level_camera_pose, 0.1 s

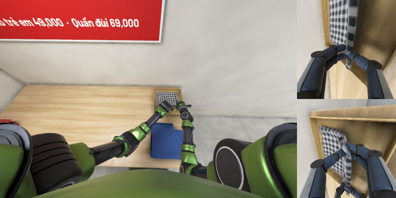R 272 822 462, 1 81 58, 13 57 -81, 1, tips 0 -9 142, 12 10 145, -12 10 145. L 125 825 459, 1 64 77, 0 77 -64, 1, tips 0 8 142, 12 -10 145, -12 -9 145. Base. Head 0 57. Camera 1685, 0 84 54, 100 0 0
R568706365501581558513557419001t500500500i500500500m500500500 L531706365501564577500577436001t500500500i500500500m500500500 B500500500 E500500

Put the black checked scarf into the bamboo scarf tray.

R568705365501581558513557419031t500483504i500514502m500514502 L531706365501564577500577436030t500517504i500486502m500487502
